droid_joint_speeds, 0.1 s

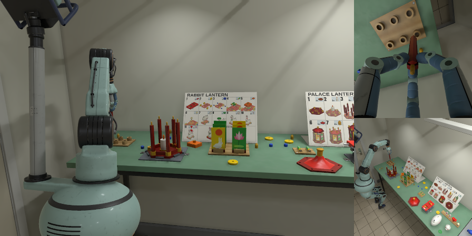R joints -25 32 59 -5 80 -14, 535 242 999, -1 0 -100, 77 64 0, 14, tips 0 -16 146, 13 7 146, -12 7 146. Torso joints 178. Base. Camera -892 -522 1274, 95 24 -21, 24 -97 -4

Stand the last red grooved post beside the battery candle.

[0.23, -0.56, 0.91, 0.03, -0.38, -0.06, 1.00, 0.000, 0.000, 0.000, 0.000, 0.000, 0.000, 0.000, 0.000, 0.000, 0.000, 0.000, 0.000, 0.00]
